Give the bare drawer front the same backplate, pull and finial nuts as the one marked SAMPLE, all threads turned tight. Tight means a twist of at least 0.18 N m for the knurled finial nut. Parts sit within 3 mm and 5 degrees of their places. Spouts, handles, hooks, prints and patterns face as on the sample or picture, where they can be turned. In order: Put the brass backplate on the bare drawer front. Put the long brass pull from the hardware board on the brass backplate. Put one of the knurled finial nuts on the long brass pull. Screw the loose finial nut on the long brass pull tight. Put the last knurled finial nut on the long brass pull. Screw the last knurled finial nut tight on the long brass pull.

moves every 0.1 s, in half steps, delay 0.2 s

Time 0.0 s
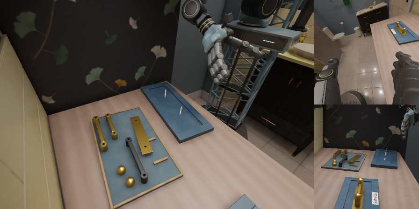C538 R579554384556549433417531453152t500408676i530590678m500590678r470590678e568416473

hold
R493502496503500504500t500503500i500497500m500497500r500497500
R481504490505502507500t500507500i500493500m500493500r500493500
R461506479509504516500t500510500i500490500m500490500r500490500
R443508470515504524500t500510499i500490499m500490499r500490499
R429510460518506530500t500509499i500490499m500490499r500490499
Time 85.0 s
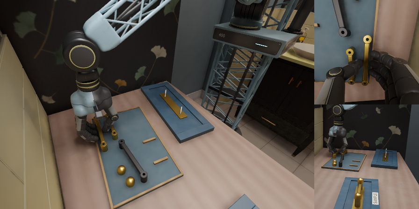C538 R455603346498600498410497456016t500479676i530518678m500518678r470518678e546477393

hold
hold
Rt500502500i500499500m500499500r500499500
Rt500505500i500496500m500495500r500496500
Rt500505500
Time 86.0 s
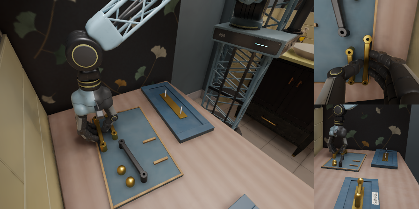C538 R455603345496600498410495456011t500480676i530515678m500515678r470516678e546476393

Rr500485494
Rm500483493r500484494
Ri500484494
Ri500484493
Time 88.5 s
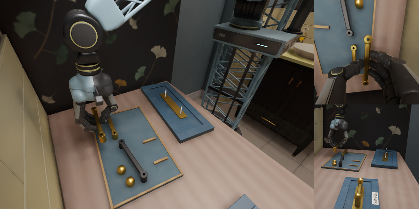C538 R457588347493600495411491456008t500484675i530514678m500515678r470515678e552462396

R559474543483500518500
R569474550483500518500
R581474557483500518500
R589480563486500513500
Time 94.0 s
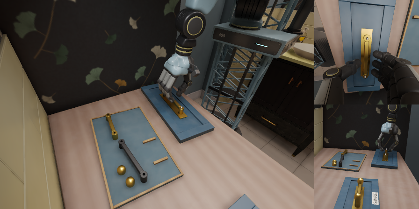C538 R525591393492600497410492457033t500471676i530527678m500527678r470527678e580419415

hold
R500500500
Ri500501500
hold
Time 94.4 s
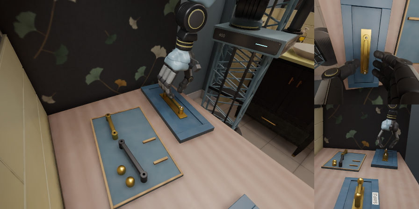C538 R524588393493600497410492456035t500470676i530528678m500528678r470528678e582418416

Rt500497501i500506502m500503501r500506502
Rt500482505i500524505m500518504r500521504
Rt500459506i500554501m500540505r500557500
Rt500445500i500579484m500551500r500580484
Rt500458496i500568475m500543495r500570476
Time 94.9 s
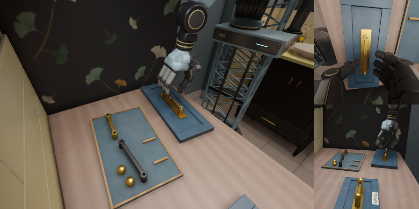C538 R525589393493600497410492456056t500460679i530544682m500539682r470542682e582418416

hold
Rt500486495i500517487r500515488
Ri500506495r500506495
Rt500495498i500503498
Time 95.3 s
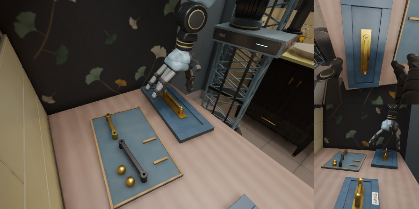C538 R525589393493600497410492456151t500414678i530620661m500588679r470621661e582418416

R497498496500498500500t500502500i500502499m500497500
R493496487499494502500t500506500m500493500
R486492475496488503500t500509500m500491500
R481490463494482506500t500510499m500490499
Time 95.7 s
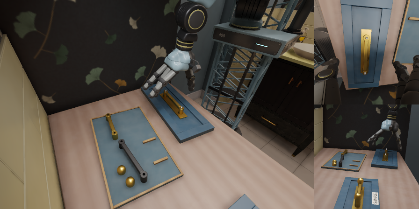C538 R524588392493600497411492456152t500410676i530625656m500587679r470625657e582418416

R473488454494478508500t500509499m500490499
R469486443493472510500t500508499m500490499
R466484437492470511500t500507500m500490500
R463484433492468511500t500507500m500490500
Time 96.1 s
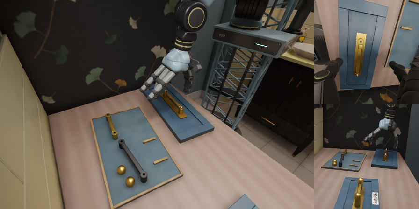C538 R520586384489599493418487445129t500422676i530625657m500574678r470625657e580418417

R464486431494468511500t500507500m500489500
R462488427495468509500t500508499m500489500
R461492425497468510500t500508499m500489500
R458494426500468509500t500508500m500489501
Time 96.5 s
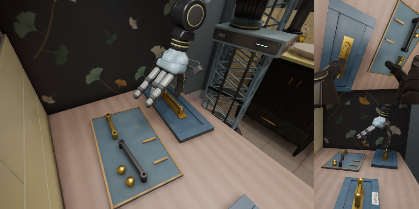C538 R512583370484598486434479428108t500430676i530625657m500561678r470625657e576420416

R459496424500468509500t500508500m500489500
R458498421501468507500t500509500m500489500
R457500423503468506500t500510500m500489500
R456502420504468505500t500510500m500488500
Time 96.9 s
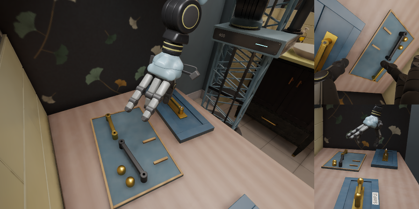C538 R504582355482597482453476415085t500439676i530625657m500547678r470625657e572426412

R457506418504468505500t500509500m500488500e476548465
R455512422508468502500t500510500m500488500
R457518423512468499500t500510500m500495500
R457524423514470496500t500511500m500495500
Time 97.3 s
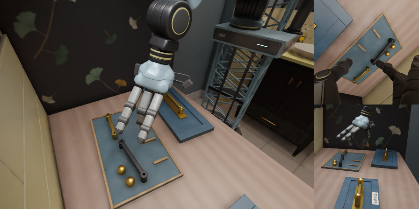C538 R495583339484597482474478406061t500449676i530625657m500533678r470625657e567436404

R458526426515472492500t500512500
R462530430515474490500t500512500
R467530435515478490500t500504500
R468528445512480490500t500506499i500498501m500488497r500498501
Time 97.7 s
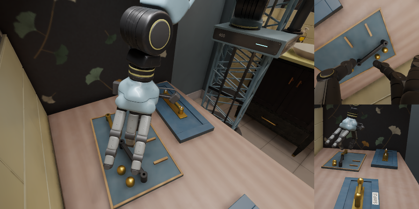C538 R487588323491599490494490401042t500462676i530625657m500527678r470625657e558454396

R473522456511484492500t500501500i500499500m500499500r500500499
R480516469507488495500t500504500i500501499r500501499
R491510479505492496500t500505499i500501500m500497499r500501500
Rt500513496i500495504m500482493r500496504
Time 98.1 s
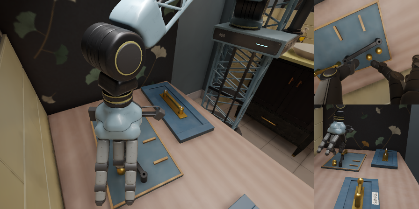C538 R481593313499600499507499400032t500467676i530623658m500522677r470623658e552474390

Rt500501500i500499500m500503500r500499500
R500500500t500499501i500503498
Ri500506495m500512504r500505496
R500502500r500503497
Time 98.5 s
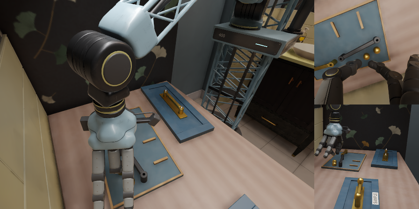C538 R480594311500600501509501400021t500474674i530619662m500518675r470620661e551477389

R500512500498498499500r500503497
R500524500498496499500r500505496
R498534499500494500500r500503497
R498532499r500503497
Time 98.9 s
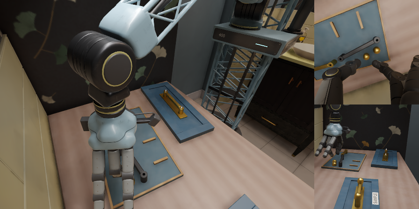C538 R480594311500600500510500400031t500472675i530625657m500526678r470619662e551477389

R500530500r500505496
R499528502r500503497
R499524502r500503497
R500520500r500505496
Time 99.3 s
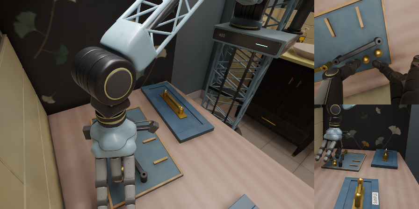C538 R480602311500600500512500401031t500472675i530625657m500526678r470620661e549483388

R500514500r500503497
hold
Rr500505496
hold
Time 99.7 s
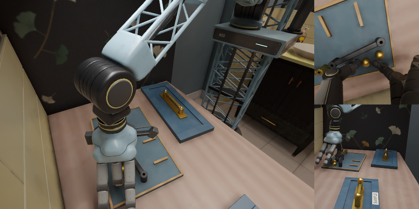C538 R480606311500600500512500401031t500472675i530625657m500526678r470619662e549485388

hold
Rt500502500m500497500
Rt500504500m500495500
R499500502m500495500
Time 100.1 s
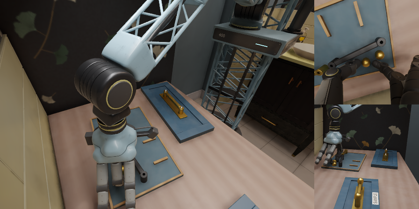C538 R480606311500600500512500401031t500472675i530625657m500526678r470622659e549485388

Rt500504500m500495500
Rt500504500
Rt500500501m500498499
Rt500502499i500499501m500494498r500500499
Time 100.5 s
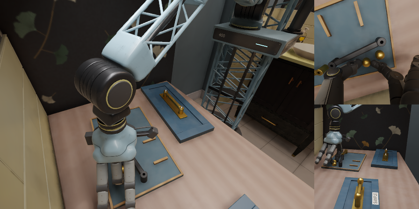C538 R480606311500600500512500401022t500476676i530625657m500521678r470623659e549484388

Rt500505498i500495505m500489496r500496503
Rt500507498i500491508m500488496r500493506
Rt500508498i500492507r500493505
Ri500492506r500495504
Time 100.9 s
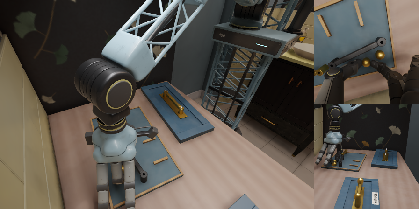C538 R480606311500600500512500401020t500476676i530620661m500519678r470615665e549485388

Ri500492506r500496503
Ri500494504m500489496r500494504
Rr500497502
hold
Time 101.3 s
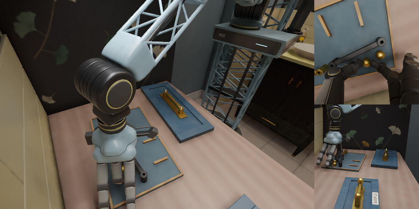C538 R480606311500600500512500401020t500476676i530609670m500519678r470610669e549485388

R500498500i500497502r500498501
R500494500i500495503
R500484500
R500468500i500498501r500497502
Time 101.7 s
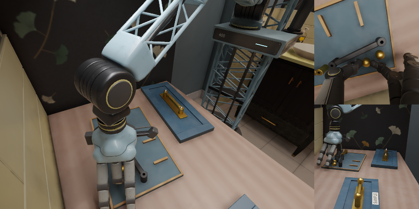C538 R480605311500600500512500401020t500476676i530606672m500519678r470606671e549484388

R500446500i500498501r500497502
R500438500
R500444500i500498501r500500499
R502464501
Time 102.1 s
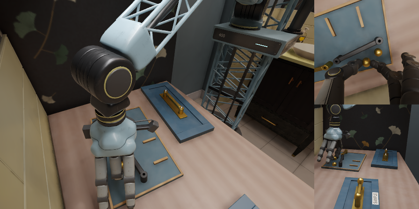C538 R480598311500600500512500401020t500476676i530603673m500519678r470603673e550481389

Ri500498501r500499500
Ri500498501r500495503
hold
hold
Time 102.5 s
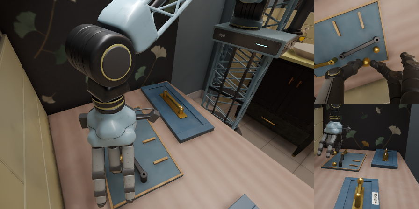C538 R480592311500600500512500401020t500476676i530601674m500519678r470601673e550476390

R505492516496496503500
R511484531494490506500
R518472551491486509500e525402529
R526468561490482510500e529390540
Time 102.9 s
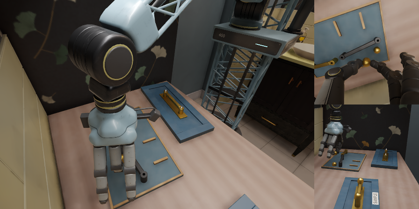C538 R481591314498600498515499401020t500476676i530600674m500519678r470598676e551470392

R530466572488480514500
R532464580487478516500
R534464589490476515500
R538468595492472514500
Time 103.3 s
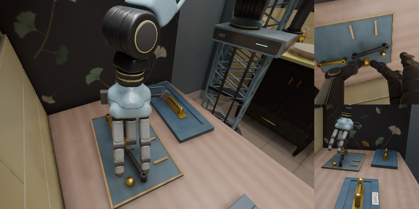C538 R486585328490599489529492405020t500476676i530600674m500519678r470598676e557447402

R540472600495472513500
R539480605499472511500
R539488605504472509500
R539496605508472506500
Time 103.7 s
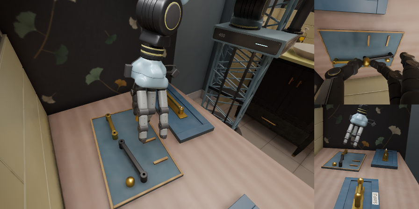C538 R494579347483597482548492413020t500476676i530600674m500519678r470598676e561428418

R540498603510474503500
R539500605509474500500
R538502604510474498500
R538506604513474498500
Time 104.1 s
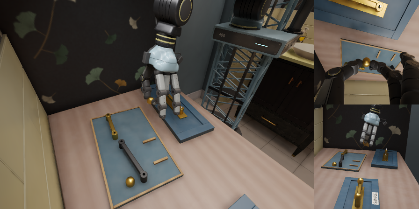C538 R502578368482597483564498423020t500476676i530600674m500519678r470598676e563419430

R537510601514474494500e500480543
R538514599517474489500t500508497i500498500m500490497r500500499e492488541
R536516598519476485500
R531516591517480484500i500498501r500499500
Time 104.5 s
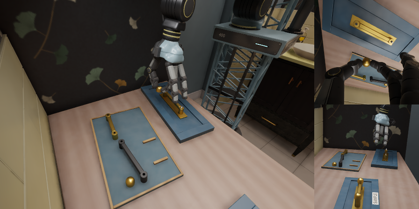C538 R510580389488599489577502437020t500476676i530599675m500519678r470597676e562414440

R528514576515482485500i500497501r500497501
R518512555513488489500
R511508535509492491500
R505504516
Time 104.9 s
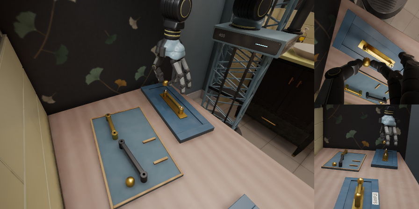C538 R516583405498600498585501448020t500477675i530595676m500520678r470595676e559414446

hold
hold
hold
R501516503503500504500
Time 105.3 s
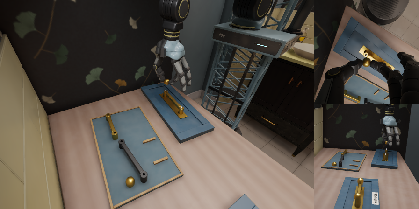C538 R517584407500600500586500449020t500477675i530595676m500520678r470594676e558414447

R502532505505500507500
R503540504505500507500
R501534503502500505500
R500520504501500503500
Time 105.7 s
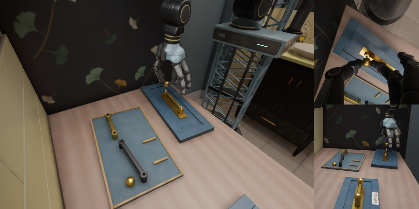C538 R517589408497600502586504449020t500477675i530595676m500520678r470594676e558417441

hold
R501500498
hold
hold
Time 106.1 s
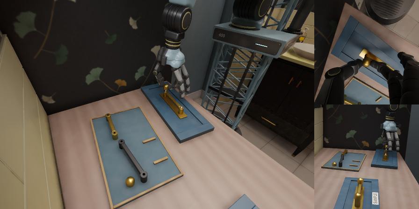C538 R517592408496600503586505449020t500477675i530595676m500520678r470594676e557418439

R500502500
R501506498
R501510498
R500510500
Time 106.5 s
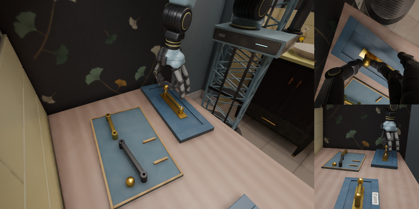C538 R517592408496600503586505449020t500477675i530595676m500520678r470594676e557419438

R499506502498500499500
R499502502497500496500
R497498501497500494500
R497498501495500493500
